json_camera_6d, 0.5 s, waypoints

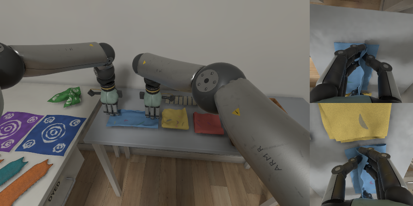R -8 57 730, 1 75 66, -10 66 -74, 0, tips 0 -7 144, 23 3 145, 0 9 148, -23 0 145. L -200 44 744, -1 74 67, 9 -66 74, 0, tips 0 9 144, 23 0 145, 0 -8 148, -23 -1 145. Base. Camera 550, 0 -75 -66
{"right": {"position": [-0.008, 0.057, 0.730], "rotation": [0.995, 0.062, -0.080, -0.101, 0.660, -0.744], "gripper": 0.000, "thumb": [0.000, -0.007, 0.144], "index": [0.023, 0.003, 0.145], "middle": [0.000, 0.009, 0.148], "ring": [-0.023, 0.000, 0.145]}, "left": {"position": [-0.200, 0.044, 0.744], "rotation": [-0.995, -0.072, 0.063, 0.094, -0.664, 0.742], "gripper": 0.000, "thumb": [0.000, 0.009, 0.144], "index": [0.023, 0.000, 0.145], "middle": [0.000, -0.008, 0.148], "ring": [-0.023, -0.001, 0.145]}, "base": [0.000, 0.000, 0.000]}

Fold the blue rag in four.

{"right": {"position": [-0.006, 0.046, 0.743], "rotation": [0.995, 0.063, -0.079, -0.100, 0.678, -0.728], "gripper": 0.024, "thumb": [0.000, -0.022, 0.145], "index": [0.023, 0.020, 0.146], "middle": [0.000, 0.020, 0.146], "ring": [-0.023, 0.020, 0.147]}, "left": {"position": [-0.197, 0.032, 0.756], "rotation": [-0.996, -0.069, 0.064, 0.094, -0.684, 0.723], "gripper": 0.025, "thumb": [0.000, 0.022, 0.145], "index": [0.023, -0.020, 0.147], "middle": [0.000, -0.020, 0.147], "ring": [-0.023, -0.020, 0.147]}, "base": [0.000, 0.000, 0.000]}
